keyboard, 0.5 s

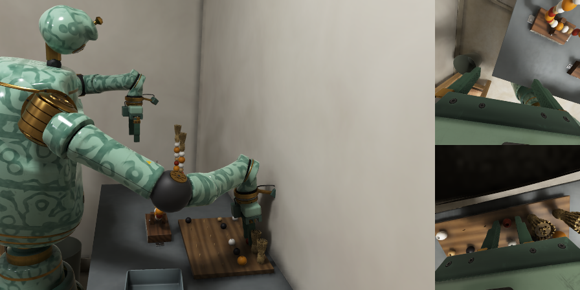R 126 545 1042, 15 99 4, 23 0 -97, 33. L -305 369 1493, 0 100 -1, 36 -1 -93, 110. Base. Camera 583, 1 25 97, 100 -6 0

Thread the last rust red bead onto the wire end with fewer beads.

R> f6
